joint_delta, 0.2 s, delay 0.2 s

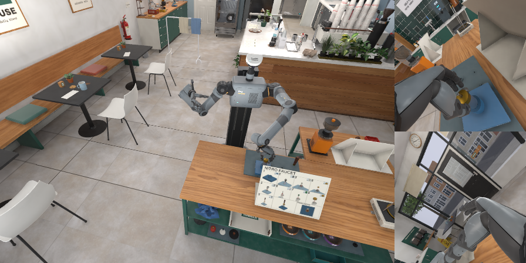R joints 4 31 57 119 -86 81 -118, 418 -365 515, 42 91 1, 90 -42 -10, 96, tips 17 -13 122, 29 106 123, 6 107 125, -18 107 121. L joints 91 35 -103 66 -98 94 -42, 598 149 140, 1 1 -100, -1 -100 -1, 43, tips 18 -18 123, 26 -77 125, 6 -78 124, -13 -41 62. Torso joints 680. Base. Camera 1649 -282 1315, -74 -8 -67, -11 99 0

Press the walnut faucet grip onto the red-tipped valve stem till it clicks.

R500500500501500500500500 L532540508553504518522494t498498500i500503500m500503501r500501505
